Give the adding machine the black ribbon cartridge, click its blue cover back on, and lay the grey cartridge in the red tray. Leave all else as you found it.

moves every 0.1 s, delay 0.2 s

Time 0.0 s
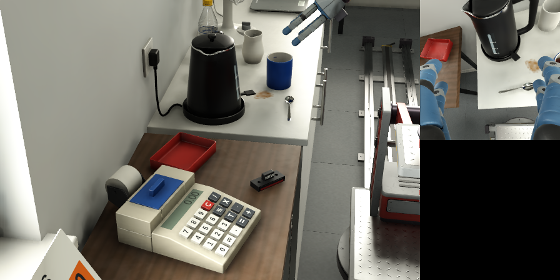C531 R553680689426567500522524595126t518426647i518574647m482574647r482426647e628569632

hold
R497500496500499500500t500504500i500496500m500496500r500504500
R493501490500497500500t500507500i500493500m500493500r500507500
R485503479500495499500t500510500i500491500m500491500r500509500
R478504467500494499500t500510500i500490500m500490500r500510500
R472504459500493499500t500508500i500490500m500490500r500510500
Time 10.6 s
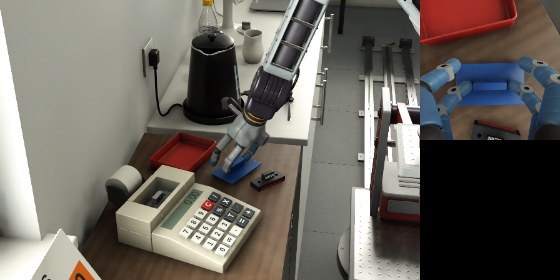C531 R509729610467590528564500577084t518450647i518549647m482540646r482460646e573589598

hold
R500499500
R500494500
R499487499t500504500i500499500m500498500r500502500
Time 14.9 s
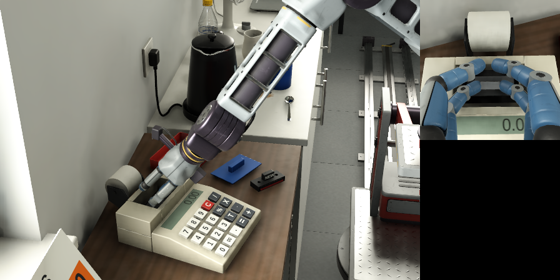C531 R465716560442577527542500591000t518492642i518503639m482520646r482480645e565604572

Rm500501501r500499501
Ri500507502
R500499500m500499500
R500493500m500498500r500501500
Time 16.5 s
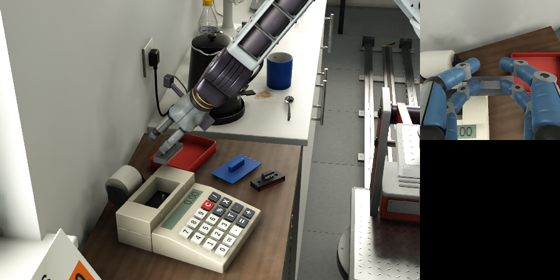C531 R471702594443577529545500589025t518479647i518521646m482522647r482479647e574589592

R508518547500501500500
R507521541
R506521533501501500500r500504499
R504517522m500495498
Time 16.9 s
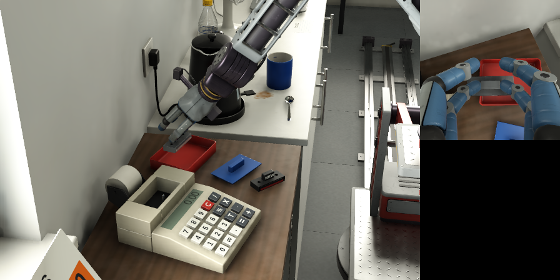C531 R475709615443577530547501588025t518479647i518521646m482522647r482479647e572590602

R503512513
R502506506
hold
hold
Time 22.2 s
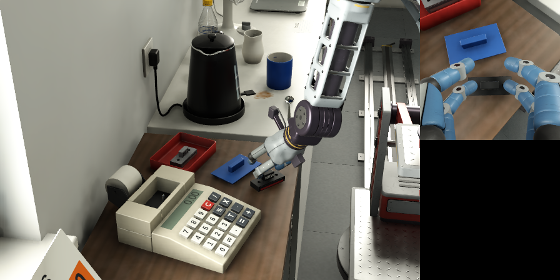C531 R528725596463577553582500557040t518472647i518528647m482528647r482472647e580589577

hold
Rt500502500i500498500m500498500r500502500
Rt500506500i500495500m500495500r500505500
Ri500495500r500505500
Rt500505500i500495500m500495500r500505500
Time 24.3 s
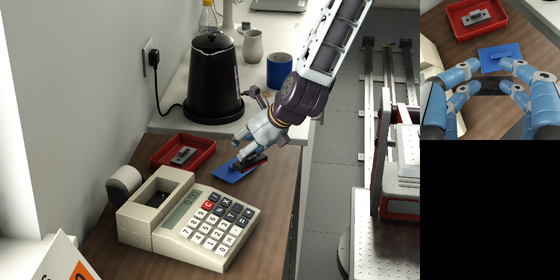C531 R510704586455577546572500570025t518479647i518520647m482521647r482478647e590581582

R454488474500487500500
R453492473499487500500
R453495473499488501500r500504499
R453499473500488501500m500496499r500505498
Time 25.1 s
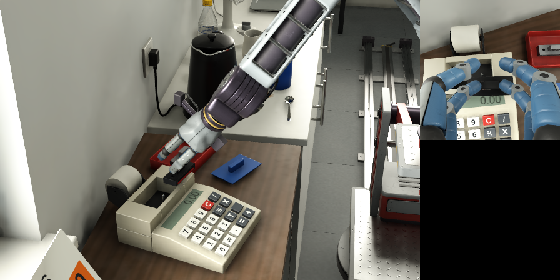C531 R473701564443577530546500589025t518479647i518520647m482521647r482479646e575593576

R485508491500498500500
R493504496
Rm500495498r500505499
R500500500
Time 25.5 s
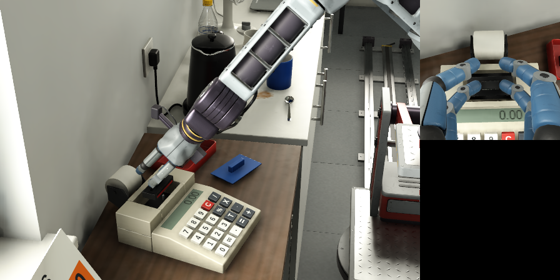C531 R465704560442577528543500590025t518479647i518520647m482521647r482479646e569599574

hold
hold
hold
R500502500
R500505501m500495499
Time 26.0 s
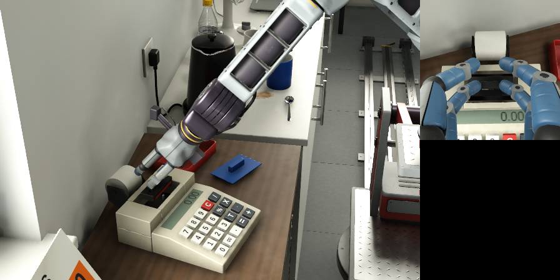C531 R465704560442577527543500590025t518479647i518520647m482521646r482479647e569599574

R500506501r500506499
R500506501
R500506500r500506498
R501506500r500506498
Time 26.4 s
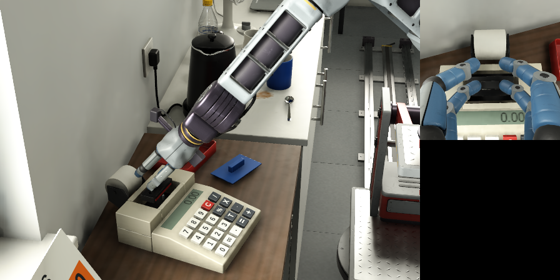C531 R465706560442577527543500590025t518479647i518520647m482521647r482479647e568600573

R501506500
R500506500m500494499
R500505500
R500505500
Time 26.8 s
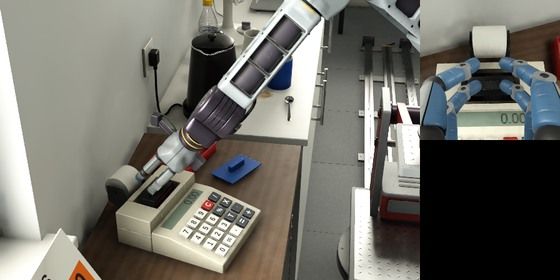C531 R465709560442577527543500590025t518479647i518520647m482522647r482479647e567601573

R500505500
R500506500m500493498
R500506500
R500506500
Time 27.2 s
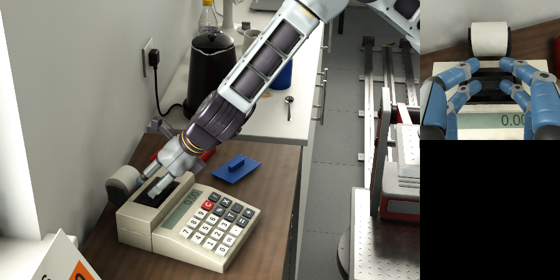C531 R465711560442577527543500590025t518479647i518520647m482522647r482479647e567602573

R500506500
R500506500
R500506500m500493498
R500505500
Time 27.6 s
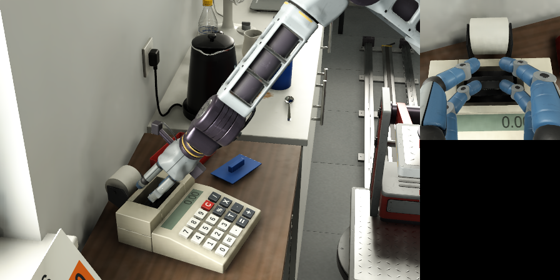C531 R465714560442577527543500590025t518479647i518520647m482521647r482479647e566604572

R500505500
R500504500
Rm500493498
hold
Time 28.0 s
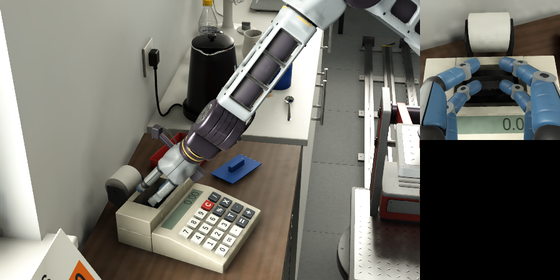C531 R465716560442577527543500590025t518479647i518520647m482521647r482479646e565604572

Rm500492498
Rt500499500i500501500m500493498r500505499
R500501500t500496500i500504500m500497498r500501499
R500500500t500493500i500507500m500501498r500497499
Rm500502498r500496499
Ri500504500m500503499r500495499
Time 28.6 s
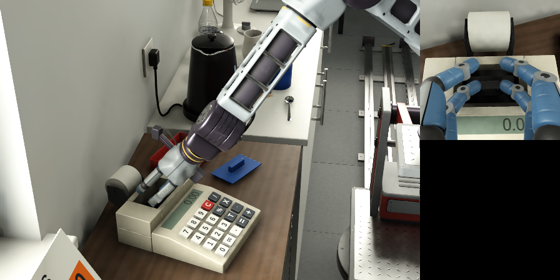C531 R465716560442577527543500590035t518474647i518525647m482522645r482477646e565605572

Rm500504501r500496501
Rm500505502r500497501
hold
R500495500
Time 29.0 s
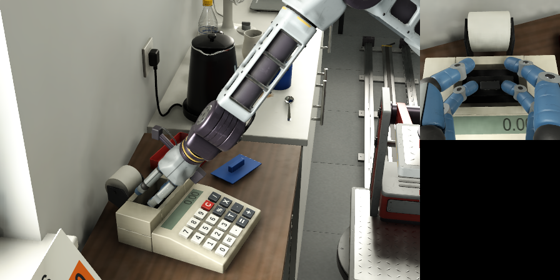C531 R465716560442577527543500590039t518472647i518528647m482526646r482473646e565605572

R500488500i500501500r500499500
R503480504t500496500i500504500m500504500r500496500
R508473510499501499500t500492500i500507500m500508500r500492500
R518476521498503497500t500490500i500510500m500510500r500490500
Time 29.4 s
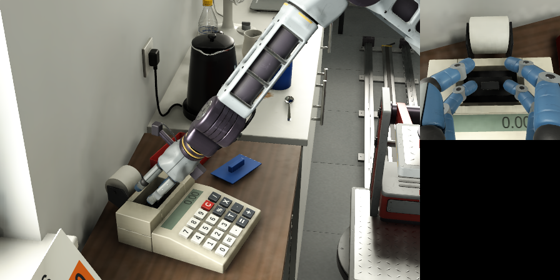C531 R466711561442577527543500590042t518471647i518529647m482528647r482471646e567602573

R527486532498505495500t500492500i500509500m500509500r500491500
R532496538498507494500t500495500
R533501539497507494500
R533505539497507494500
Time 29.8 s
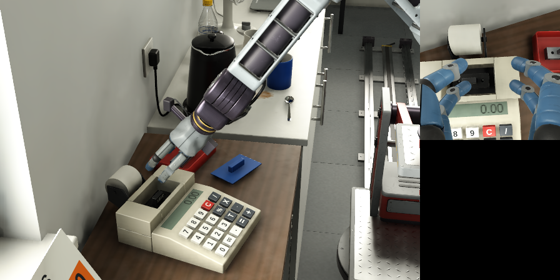C531 R478705575450581529550500587063t518461647i518539647m482539647r482461646e574592580

R533507539497507494500
R533511538497507494500
R532513538497506495500
R531517537497506495500
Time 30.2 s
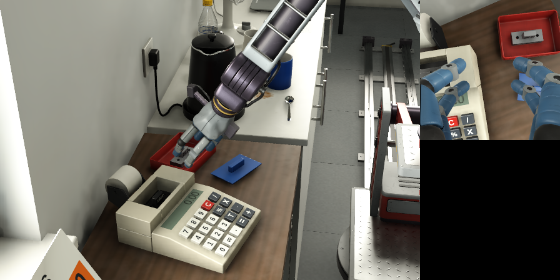C531 R491708589458586529557500582064t518460647i518540647m482540647r482460646e579586589

R531519536497506496500
R528522532498504497500
R523522526498503498500
R516519518499502498500
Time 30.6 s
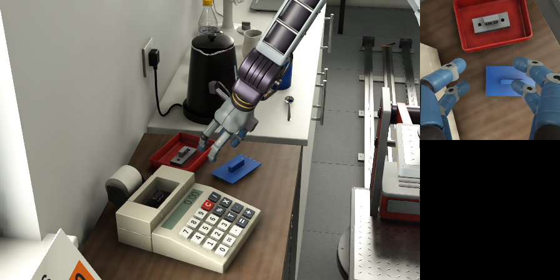C531 R504716605465589528563500578064t518460647i518540647m482540647r482460646e581584596

R510514511
R505508505
hold
hold
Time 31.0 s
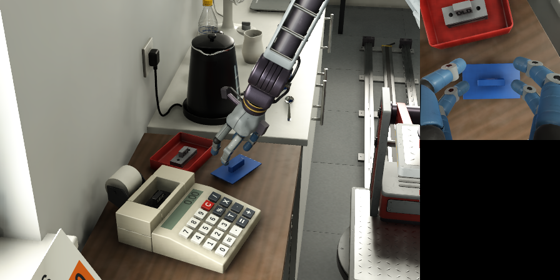C531 R509722610467590528564500577064t518460647i518540647m482540647r482460646e578585598

R500506500
R500512499
R500513499
R500511500t500502500i500498500m500498500r500502500
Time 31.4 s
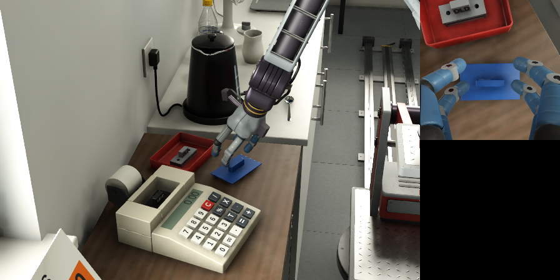C531 R509726610467590528564500577064t518460647i518540647m482540647r482460646e576587598

R500510501t500501500
R500508500t500511499i500484498m500484498r500516498
R500504500t500501500i500499500m500499500r500501500
Rt500506499i500492499m500492499r500508499
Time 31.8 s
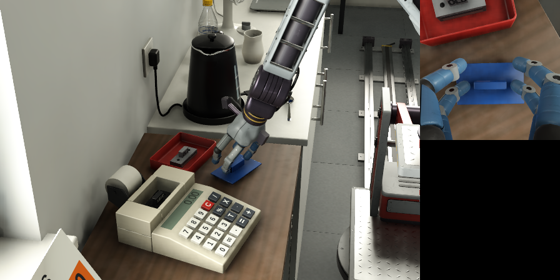C531 R509729610467590528564500577055t518464647i518535647m482535646r482465646e573589598

Rt500497500i500505500m500504500r500495501
Rt500501500i500499500m500501500r500500501
Rt500503501i500499501m500501501r500502501
Rt500510499i500485498m500485498r500513498
Rt500524493i500466488m500465489r500533489
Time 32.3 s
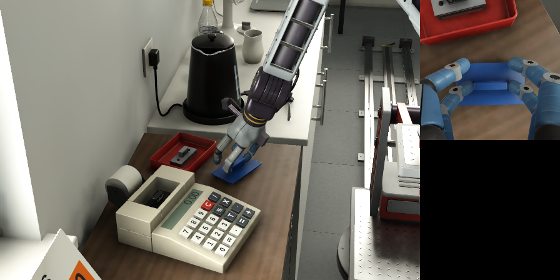C531 R509729610467590528564500577047t518468647i518531647m482534646r482468646e573589598

Rt500531486i500455476m500453477r500546477
Rt500492502i500513503m500499500r500500501
Rr500499501
hold
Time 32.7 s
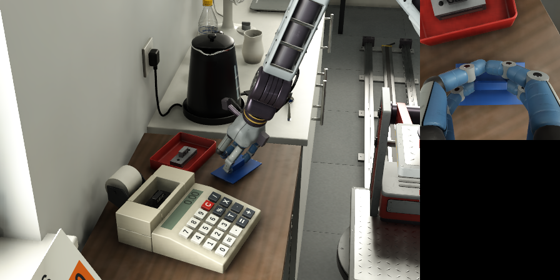C531 R509729610467590528564500577000t518488641i518502637m482530646r482470646e573589598

hold
R500495500
R499486499m500497500
R496474496500499500500m500496500r500502500
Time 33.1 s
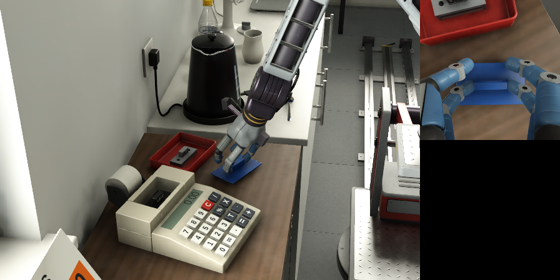C531 R509727610467590528564500577043t518470646i518530646m482532647r482468647e574589598

R491466490m500496500
R484463482500497500500m500496500r500503500
R477465474500496500500m500496500r500504500
R471471469500495500500
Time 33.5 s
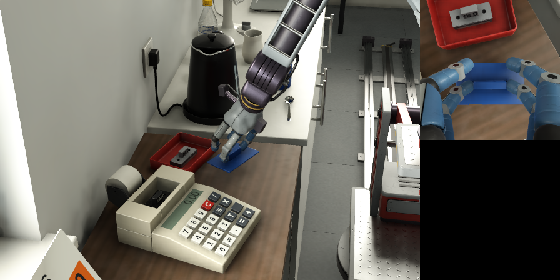C531 R505715606466590527562500578043t518470646i518530646m482531647r482468647e582583597

R468478465500494500500m500496499r500505499
R467485463500493500500
R466490462500493500500m500495499
R465494461499493500500r500505499
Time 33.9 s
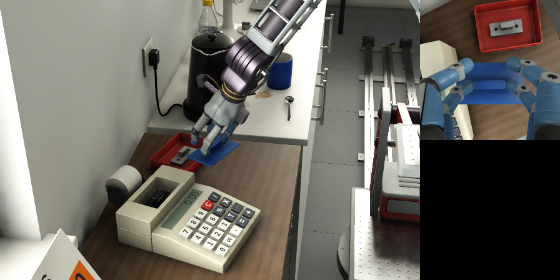C531 R490704589464590524555500584043t518470646i518530646m482531647r482468647e581584592

R465497461499494500500m500495499
R465500461500494500500r500506498
R466504462500494500500
R469506466500495501500m500494498
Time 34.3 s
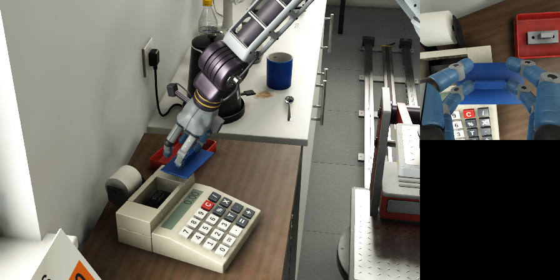C531 R475704572462590520547499588043t518470646i518530646m482531647r482469647e573592585

R474506471500497501500r500506499
R482506480
R489505487499499501500r500507499
R495502494m500493499
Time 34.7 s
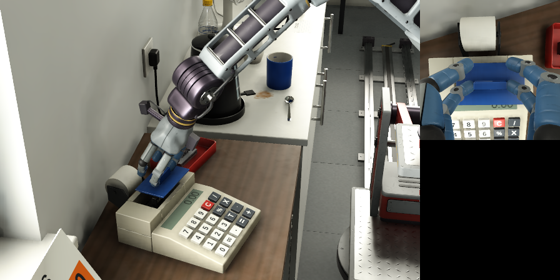C531 R465706561461590519544499590043t518470646i518530646m482531646r482469646e565601578

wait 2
Rr500508499
R500501500
R500502500500499500500m500492499
R500504500
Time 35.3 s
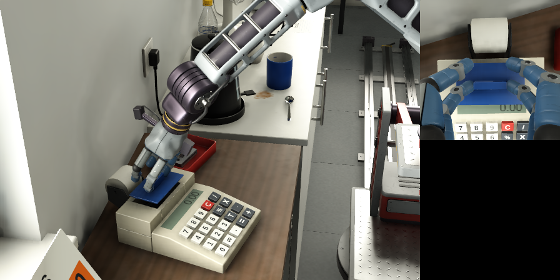C531 R464706560461590518543500590043t518470646i518530646m482531646r482469647e565602578

R500505501
R500506500r500508499
R500506500
R500506500
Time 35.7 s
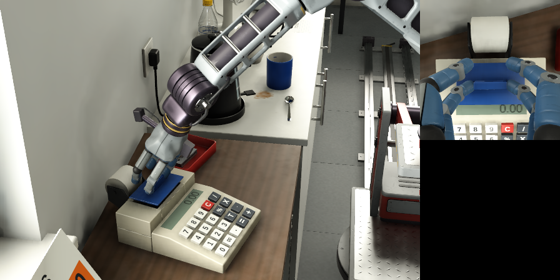C531 R464709561460590518542500591043t518470646i518530646m482531647r482469647e564603577

R500505500m500491498r500509498
R500506500
R500506500
R500509500
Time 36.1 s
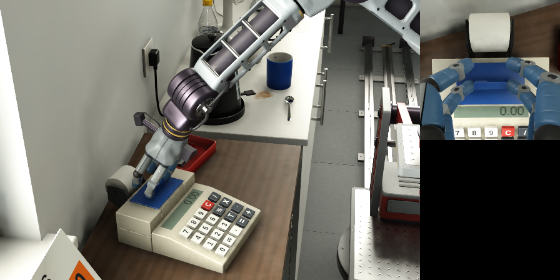C531 R464710561460590518542500591043t518470646i518530646m482531647r482469647e563604577

R500511500m500490499r500509499
R501513500m500489499
R501515501
R501517500m500488499
R501519500m500488500
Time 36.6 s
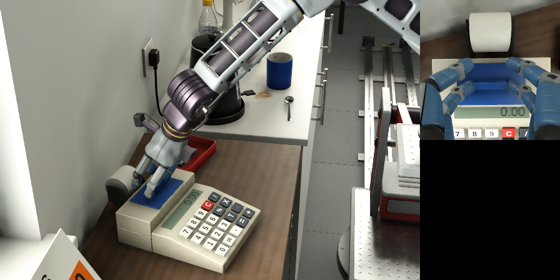C531 R464711560460590518542501591043t518470646i518530646m482532646r482470646e563604577

R500501500m500487500
Rm500486500r500508500
hold
hold
Rm500486498
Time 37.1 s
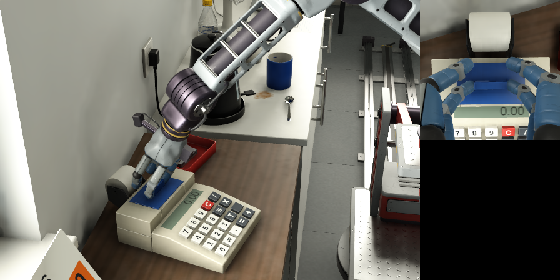C531 R464711560461590518542500591043t518470646i518530646m482531647r482470647e563604577

hold
R500502500
R500499500
R500497500
Rm500486497
hold
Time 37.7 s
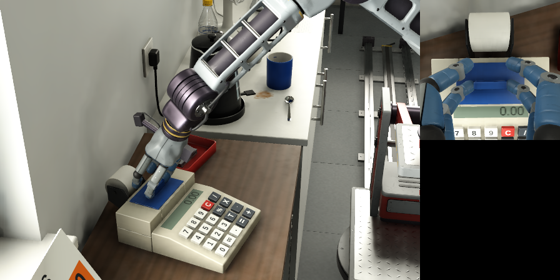C531 R464710561461590518542500591043t518470646i518530646m482531648r482469647e563604577

Rr500510498
Rm500486496
Rt500498500i500502500m500488496r500509498
Rt500495500i500505500m500492496r500505498
R500499499t500492500i500508500m500496497r500501498
Rt500490500i500510500m500501498r500495499
Rt500489500i500511500m500507499r500490499
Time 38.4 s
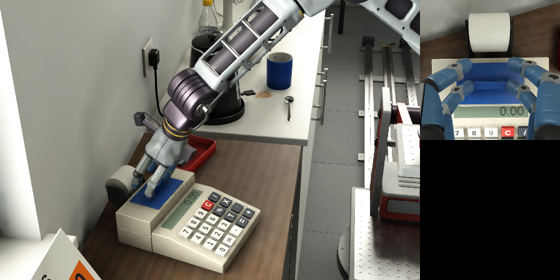C531 R464710561460590518542500591052t518466646i518534646m482531646r482469647e564603577

Rt500489500i500512500m500512500r500485500
Rt500489500i500512500m500518500r500483500
Rt500489500i500512500m500518501r500484501
Rt500489500i500511500m500516501r500486500
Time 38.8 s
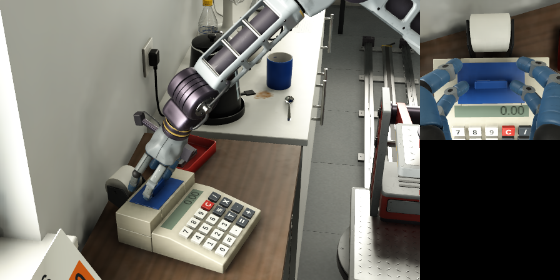C531 R464710560460590518542500591084t518450647i518550647m482546646r482452646e564603577

Rt500489500i500511500m500513500r500488500
Rt500489500i500511500m500512500r500489500
Rt500489500i500511500m500512500r500489500
Rt500490500i500511500m500511500r500489500
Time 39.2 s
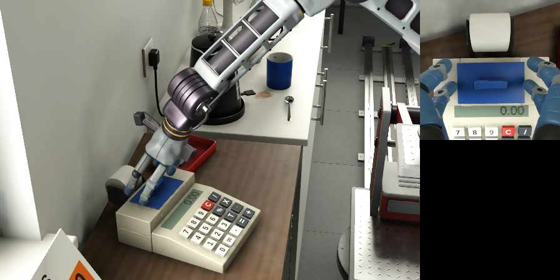C531 R464710560460590518542500591109t518437647i518562647m482562647r482437647e564603577

Rt500493500i500508500m500508500
hold
R500494500m500501500r500499500
R500486500
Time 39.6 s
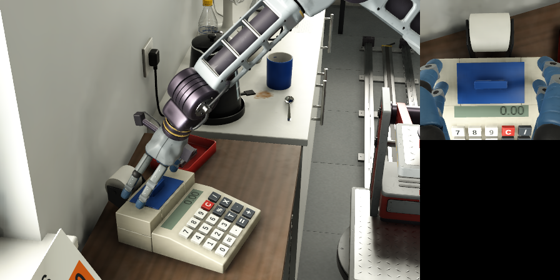C531 R464710560461590518542500591126t518426647i518574647m482575646r482426647e564603577

R502473499
R506461497
R515454493
R523455489
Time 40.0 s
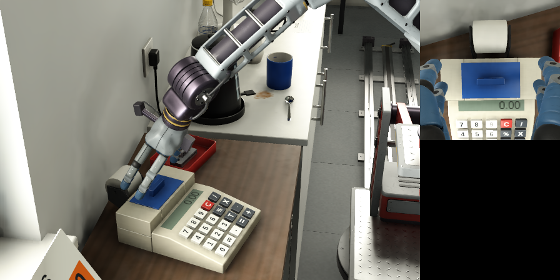C531 R465699560460590518542501591126t518426647i518574647m482574647r482426646e568598578

R529463487
R532474485
R527487488
R519495491
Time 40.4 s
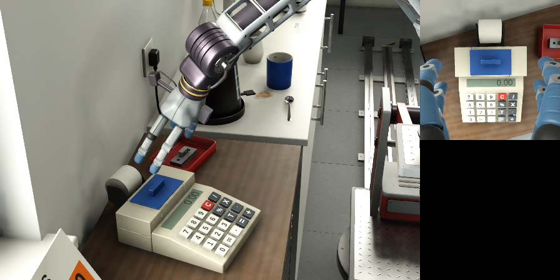C531 R479682554460590518542501591126t518426647i518574647m482574647r482426646e580588579

R509500496
hold
R500500500
hold
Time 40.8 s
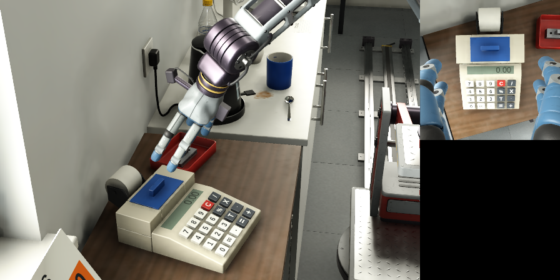C531 R482682552460590518542500591126t518426647i518574647m482574647r482426646e584586578

hold
hold
hold
hold
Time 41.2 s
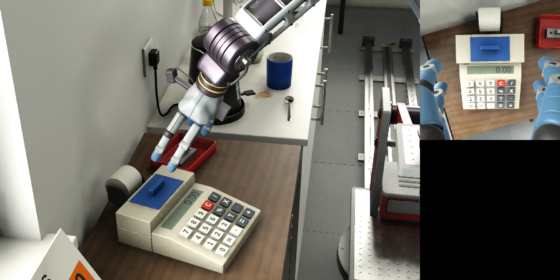C531 R482682552460590518542500591126t518426647i518574647m482574647r482426646e584586578

hold
hold
hold
hold
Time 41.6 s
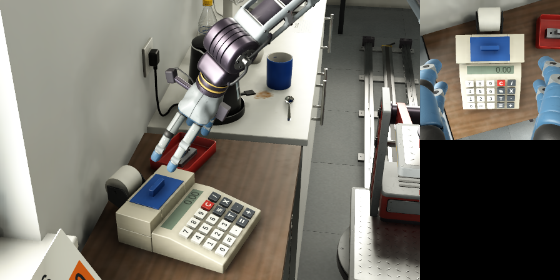C531 R482682552460590518542500591126t518426647i518574647m482574647r482426646e584586578

done
